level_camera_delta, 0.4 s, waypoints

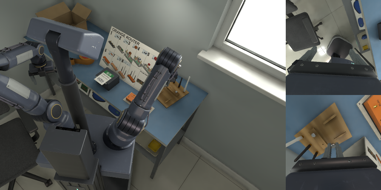R 239 1034 905, 0 100 0, -98 0 -20, 13. L -458 906 776, 0 100 0, 95 0 31, 110. Base. Camera 1119, 7 79 61, 100 -8 0

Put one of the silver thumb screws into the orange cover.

R440495462500418500487 L500500500 B500500500
